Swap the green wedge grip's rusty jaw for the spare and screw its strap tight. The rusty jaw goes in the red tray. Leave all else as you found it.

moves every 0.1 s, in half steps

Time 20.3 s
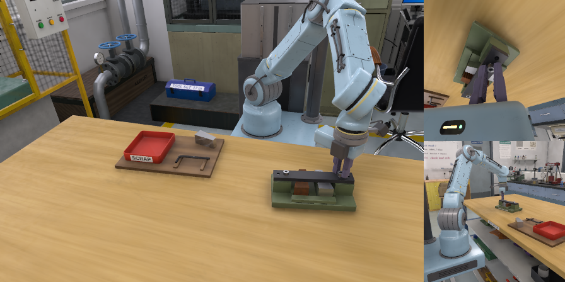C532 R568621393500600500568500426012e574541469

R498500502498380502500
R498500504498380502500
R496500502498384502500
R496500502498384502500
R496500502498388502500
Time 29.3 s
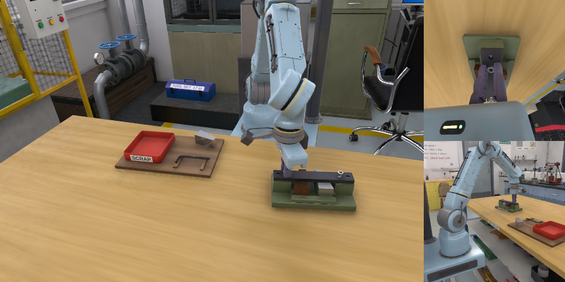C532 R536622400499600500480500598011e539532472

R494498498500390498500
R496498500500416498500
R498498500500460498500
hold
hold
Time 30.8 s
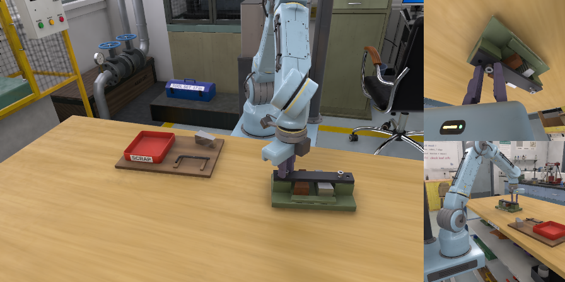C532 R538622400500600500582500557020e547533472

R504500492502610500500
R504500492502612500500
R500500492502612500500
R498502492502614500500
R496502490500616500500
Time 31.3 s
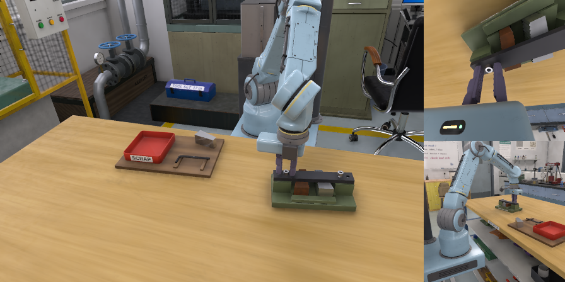C532 R538622398500600500589500455020e556536469

R494500492500616500500e541516488
R492500494502618500500
R492500496502618500500
R492500498500618500500
R492500500500618500500
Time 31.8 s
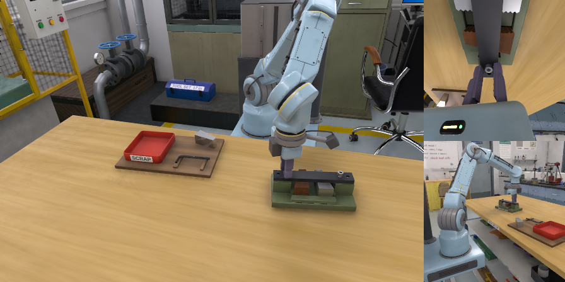C532 R536622397500600500499500400020e567541466

R492500502502618500500e547530486
R492502502502616500500e549534484
R494502504500618500500e549536484
R494500508500618500500
R496500508500608498500
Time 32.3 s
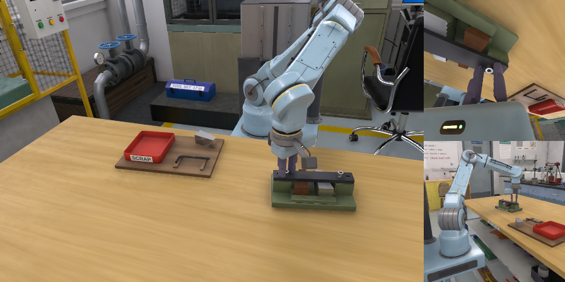C532 R534622398500600500409500458020e580550462

R500500504500566498500
R502500502500514500480
R504500500500454502500
R504500498500406500500
R504500496500384500500e453460516
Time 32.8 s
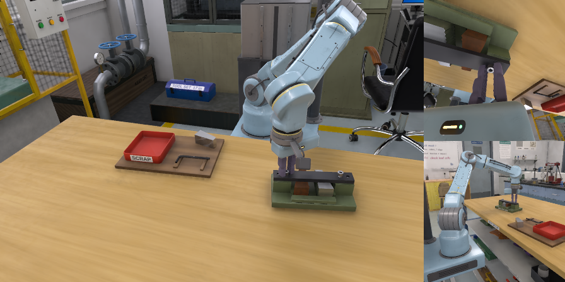C532 R535622398500600500412500452012e579548463

R506500496498382500500
R506500498500382500500
R506500498500380500500
R506500500500382500500
R504500500498382500500e461480512
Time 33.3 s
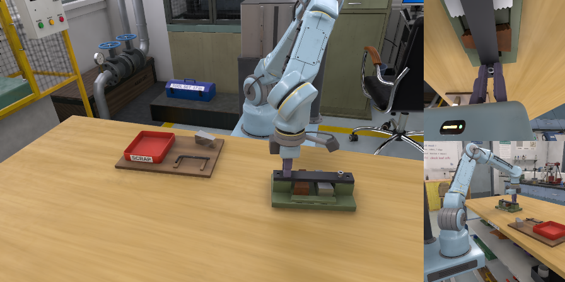C532 R536622398500600500494500400012e566540467

R504500502498382500500
R504500502498384500500
R504500502498382500500
R502500502498382500500
R500500504498384498500
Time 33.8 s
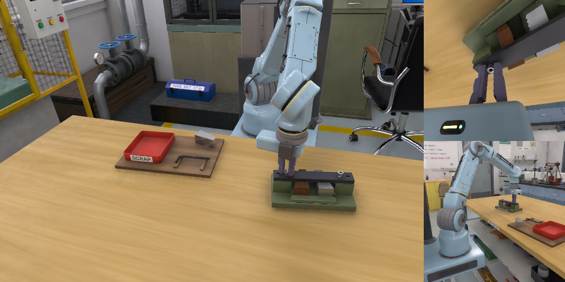C532 R538622399499600501592501462012e555535470

R500500504498388498500
R500500502498388498500e472492507
R498500502498388498500
R498500502498390498500
R496500502498392498500
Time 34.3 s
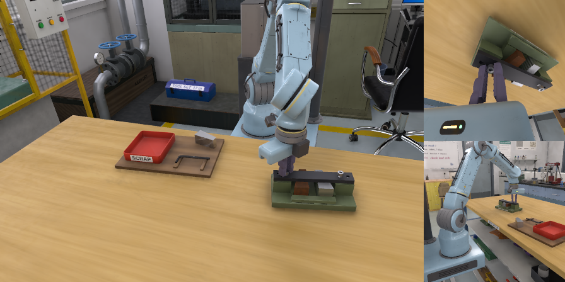C532 R537622400499600500578500562012e547533471

R496500500498394498500
R496500500498392498500
R496500500500392498500
R496500500500392498500e478498501
R496500500500408498500
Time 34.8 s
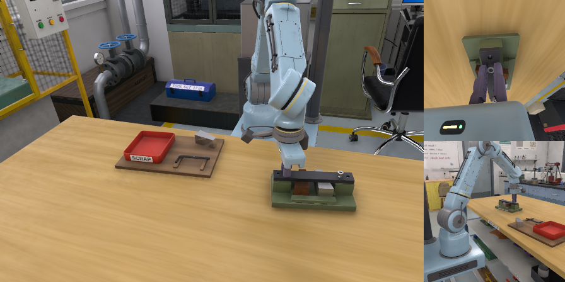C532 R536622400499600500488500599012e539532472

R498500500500448498500
R500500500500484498500
hold
hold
R504500504500546498510
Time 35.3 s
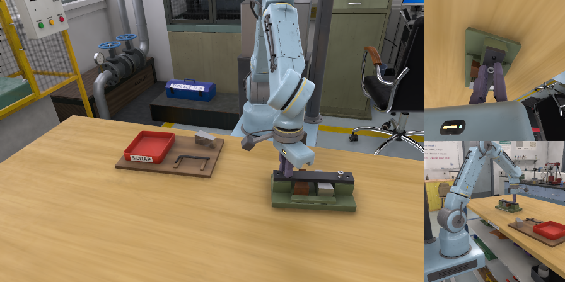C532 R536622400499600500465500594012e538532472

R506500506500592498508
R508500504500608498500
R508500500500608498500
R508500498500608500500
R506500496502608500500
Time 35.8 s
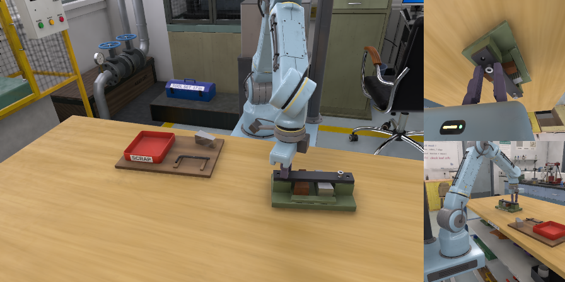C532 R538622401500600500555500583020e544532472

R506500492502608500500e536508492
R504500492500610500500
R506500492500612500500
R502498492502612500500
R499500490502612500500
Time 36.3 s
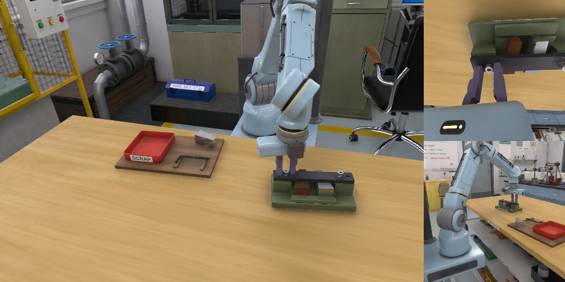C532 R539622399500600500600500493020e552534471

R496500490502616500500
R496500492502616500500e539516488
R496500494502616500500e543518488
R494500494500618500500
R490500497500618500500
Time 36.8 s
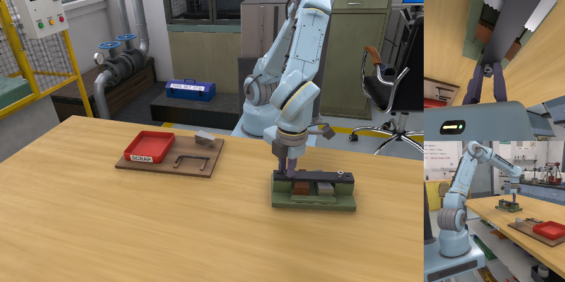C532 R538622397500600500548500412020e563539467

R492500498502616500500
R492502500502616500500
R490502502500618500500e549528486
R492500504500616500500e551532485
R494500506500618500500e549536486
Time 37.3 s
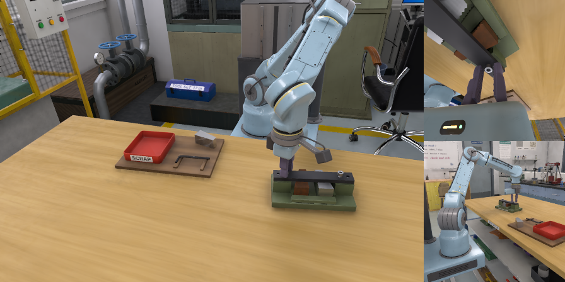C532 R535622397500600500434500425020e575546464

R494500508500618498500
R498500506500602498500
R502500504500558500500
R504502502500502500480
R504500500500442500500
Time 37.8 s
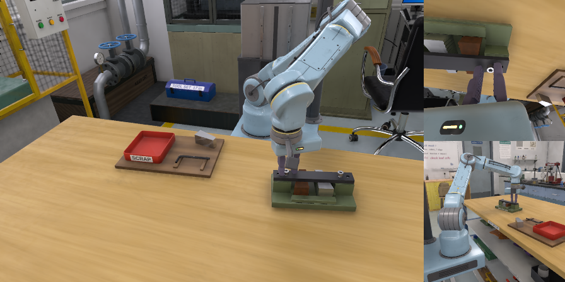C532 R535622398500600500401500485020e583552462

R504500496500400500500
R504500496500384500500
R504500496500380500500
R504500496500382500500e457472512
R504500498498384500500
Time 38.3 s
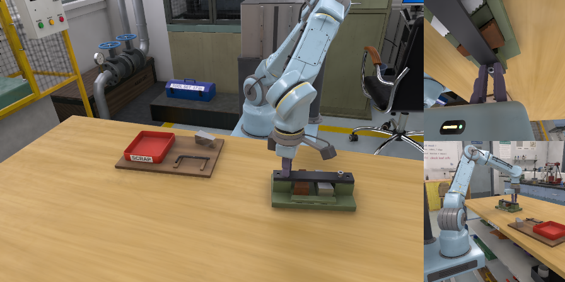C532 R536622398500600500466501406011e570542466

R504500498498384500500
R504500500498384500500
R504500500498382500500
R502500500498382500500
R502500502496382500500e466486510
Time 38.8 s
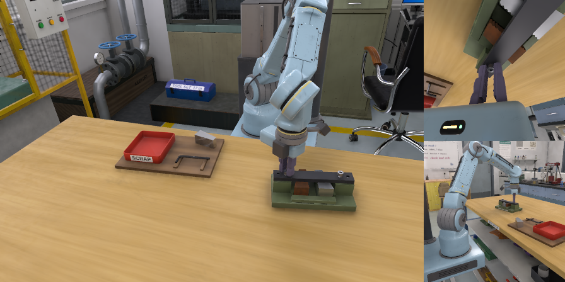C532 R537622398500600501561501421011e558537469

R500500502496382500500
R500500502498386498500
R500500502498390498500
R498500502498388498500
R498500502498388498500
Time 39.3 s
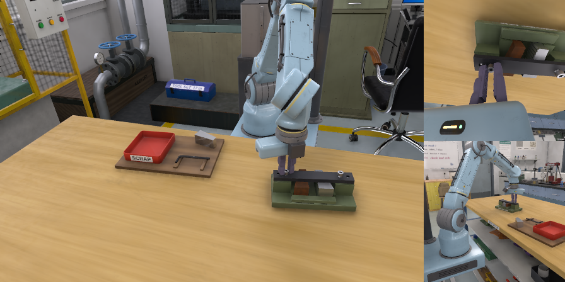C532 R538622400499600501596500528011e549534471

R498500500498390498500
R496500500498392498500e474496503
R496500500498392496500
R496500500498394496500
R496502498498394498500
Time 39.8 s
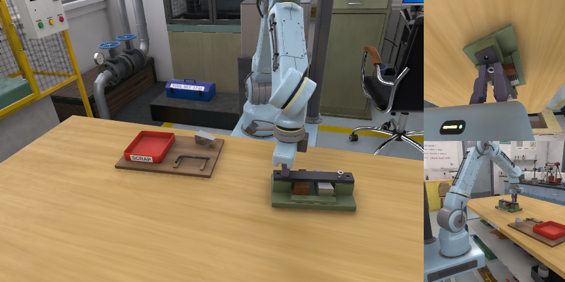C532 R536622400499600500524500597011e541532472

R496502498500394498500
R496502498500392498500
R496502498500392498500
R496502498500406498500e482502499
R498502500500448498500
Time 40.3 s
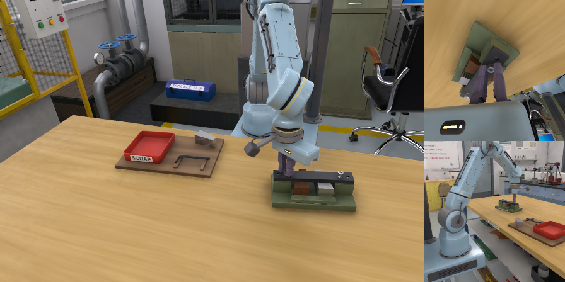C532 R535621400499600500439500579011e535533472

hold
hold
R502502504500546498510
R502500508500592498508
R504500508500610498500
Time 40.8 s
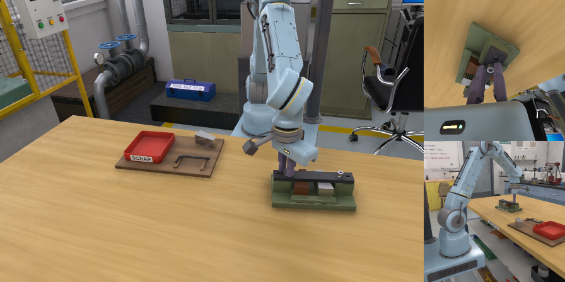C532 R535621400500600500453500588019e536532473

R506500504500610500500
R508500500502610500500
R510500499502608500500
R508500498500608500500
R508500496500606500500e534504494
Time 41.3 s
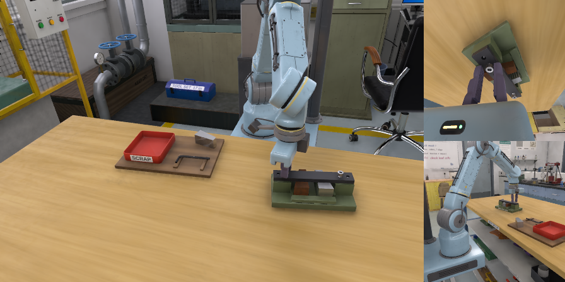C532 R537621401500600500553500585019e543532473

R506502494502606500500
R506502492502610500500
R502500492502612500500
R502500492502612500500
R500500492500612500500
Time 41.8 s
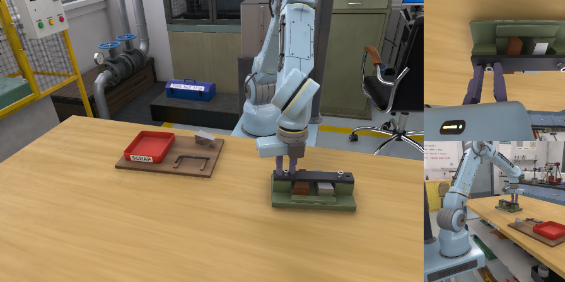C532 R538622399501600500600499497019e552534470

R498500492500614502500e540514490
R496500492502616500500e541516488
R496500492502618500500e539516486
R492500494502616500500e537516488
R494500496500616500500e537518488
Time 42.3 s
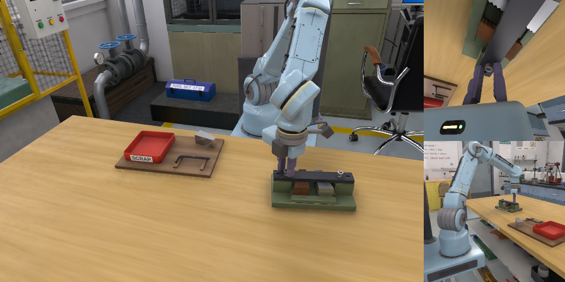C532 R537621397500600500543500410019e562538467

R492502498500618500500
R490502501500616500500
R490500502502616500500
R492500504502618498500e547532486
R494500506500616500500
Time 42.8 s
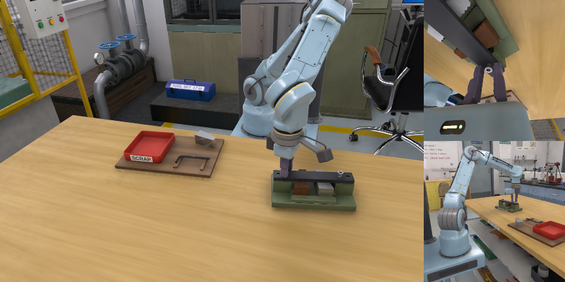C532 R535621397500600500437500423019e574545464

R496500506500616500500
R496500506500608500500
R500502504500568500500
R504502504500516500481
R504500500500454500500
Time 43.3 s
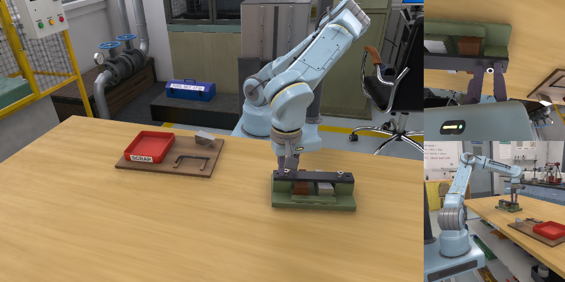C532 R535622398500600500401500486019e583552462

R504500496500404500500
R504500496500384500500
R504500496500380500500
R504500496498382500500e455472512
R504500498498382500500
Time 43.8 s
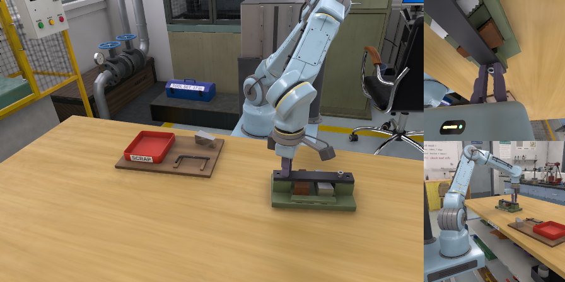C532 R536622398500600500452500413011e570542466

R504500498498382500500
R504500498498384500500
R504500500498382500500
R502500500498382500500
R502500502498382500500
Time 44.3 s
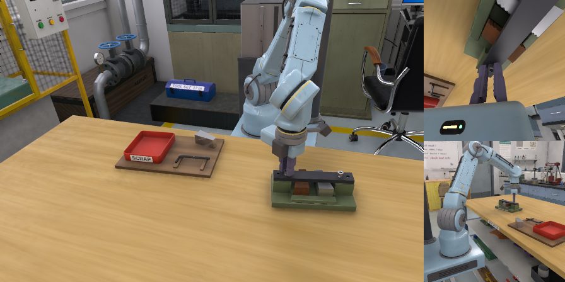C532 R537622398500600501557501418011e558537469

R502500502498382500500e468488508
R500500502498386498500
R500500502498386498500
R498500502498388498500
R498500502498388498500
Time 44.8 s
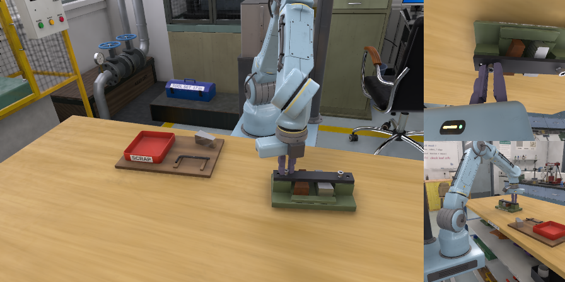C532 R538621400499600501597500525011e549534471

R496500500498390498500
R496500500498392498500e476496505
R496500500498394498500
R496500498498394498500
R494498498498392498500
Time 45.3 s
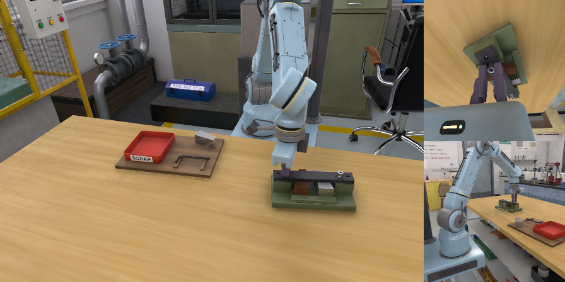C532 R537621400499600500528500596011e542533472

R494498498500394498500
R496498500500406498500
R498500500500448500500
hold
hold
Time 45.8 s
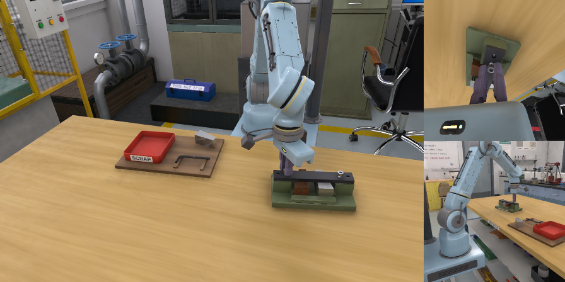C532 R536621400500600500465500594011e537532473

hold
R500502500
R500504500500500500510
R500504500500500500508
hold
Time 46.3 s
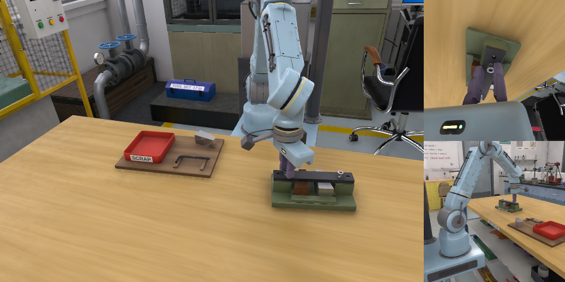C532 R536621400500600500465500594019e537533472

hold
R500500500
hold
R500496502
R500484502
R508474504500500500523
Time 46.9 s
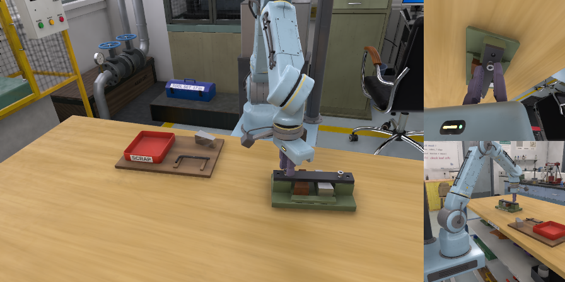C532 R536619401500600500465500594019e537532473

R534470502
R558472499
R556482499
R540490500
R520494501
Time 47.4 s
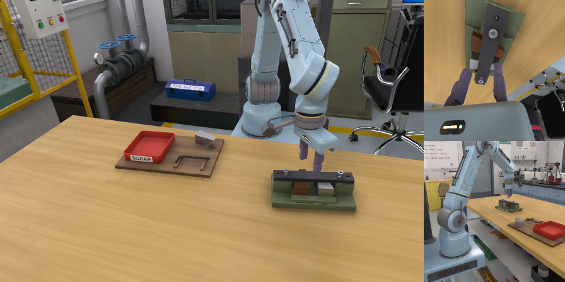C532 R548614401500600500465500594042e541531475

hold
R500500500
hold
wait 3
R504506500500512500500
R508514502500528500500
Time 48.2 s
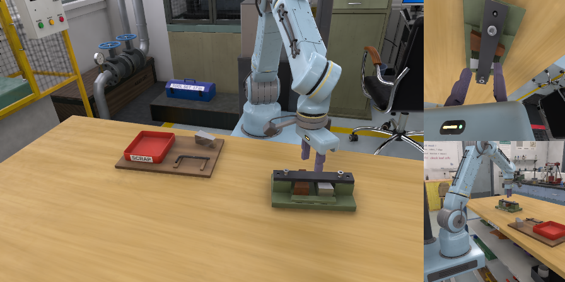C532 R549615401500600500472500596042e541531475

R514522503500548500500
R518530503500562502500e528504493
R516534501500552502500e528506491
R510532499500534500500
R504526498498516500500
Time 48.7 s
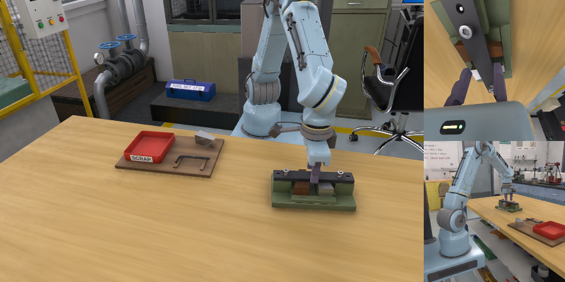C532 R552622401499600500512500599042e547532473

R502520496
R500512496500500500500
R498504496500500500460
R498500496500500500460
R500500498500500500460
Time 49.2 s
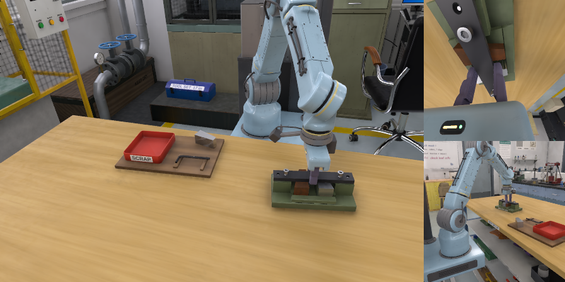C532 R552625400499600499514501599030e547533471

R500500500
hold
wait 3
R500498500
R500494500
R500490500
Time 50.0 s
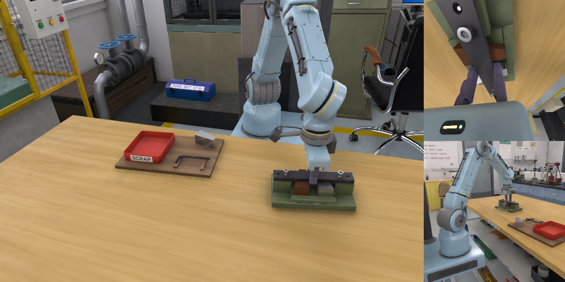C532 R552625400499600500514500599029e547533471

R500486500
R500486500
R500490500
R500492500
hold
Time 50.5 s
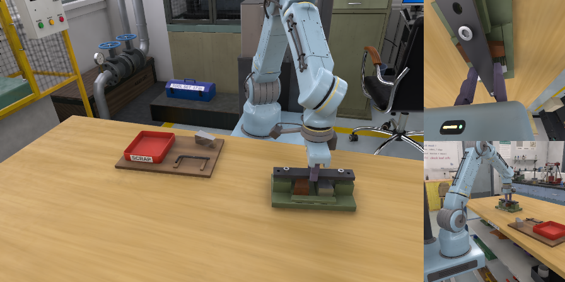C532 R552622400499600500514501599029e547533472

hold
hold
R500486500
R504476504
R519474525
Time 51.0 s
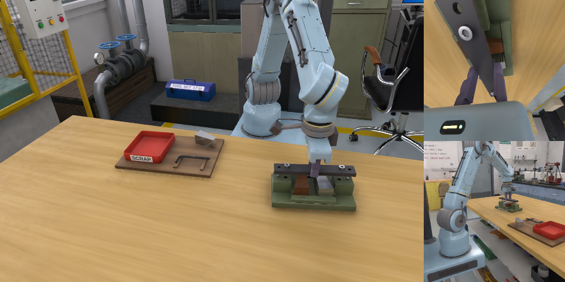C532 R552620400499600500514501599029e547532473

R537480550
R550486570
R556494577
R558504577
R556514573
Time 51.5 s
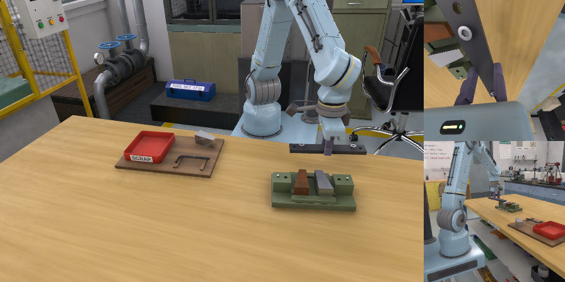C532 R567618420499600499514501599029e550526487

R545534562
R534554548
R522568531
R511568515
R504552504
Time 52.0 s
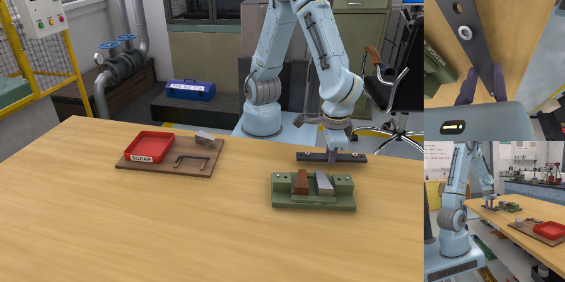C532 R574635430499600500514500599029e553527486

R500532500
R498514500
R500508500498500500512
R500504500
hold
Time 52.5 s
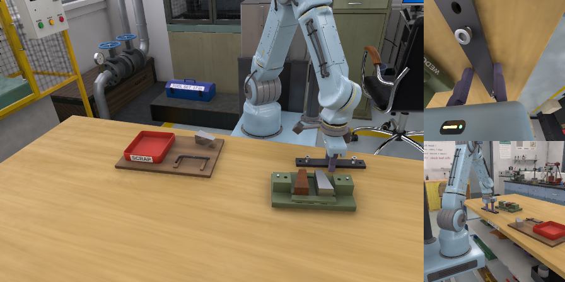C532 R574638430499600499514501599042e555528483

hold
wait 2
R500498502
R500494506
R500472506
R502450504
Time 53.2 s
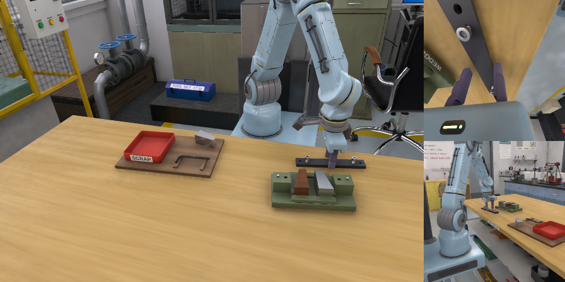C532 R574636430499600499514501599041e554527485

R500436500500504500500
R494436492498512500487
R481450475490536499500
R470466459482560499500
R459478448476576495500
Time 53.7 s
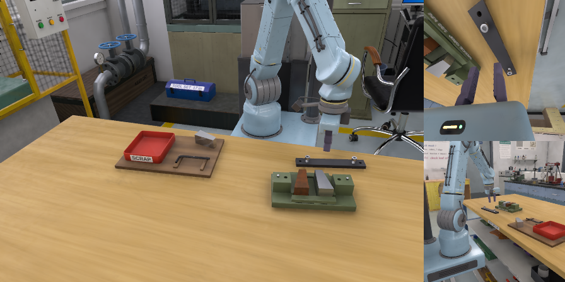C532 R569621424498599489546510588028e551523494

R453486442472586491500
R451488438469592488500
R453488438469590484500e512502497
R449488436467590476500e514504493
R451488436467588472500
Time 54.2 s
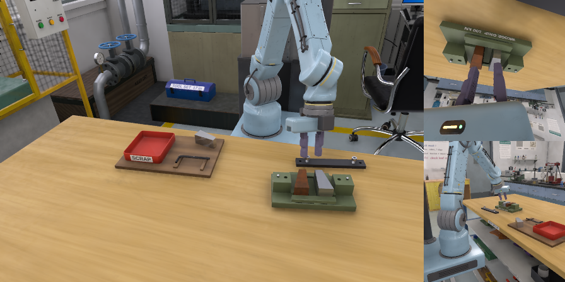C532 R555617407495593463597513519028e552524493

R459490450473570475500
R472492463479550481500
R485496483489526489500
R496500494496510496500
R498500500
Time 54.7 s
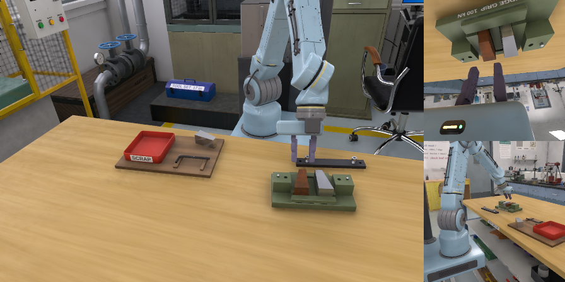C532 R550616401493588453599501486028e554524492

R500500500
hold
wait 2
R500512500
R502526498
R502540496
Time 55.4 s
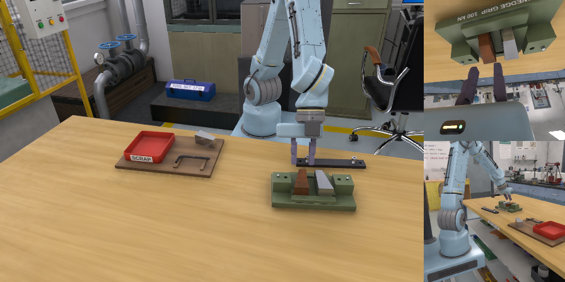C532 R550618401492588453599501486028e555525490

R500546496502500498500
R498544498
R498534500
R498518500
R498506500
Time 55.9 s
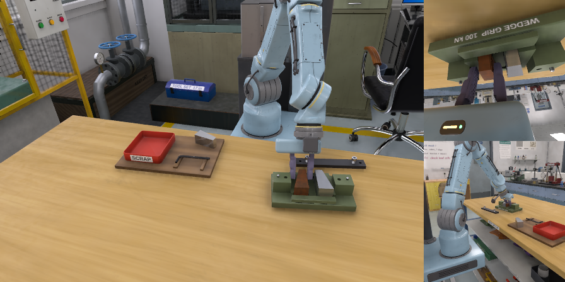C532 R550628400493589454599500486028e555528483

hold
hold
R498500500500500500471
hold
hold
hold
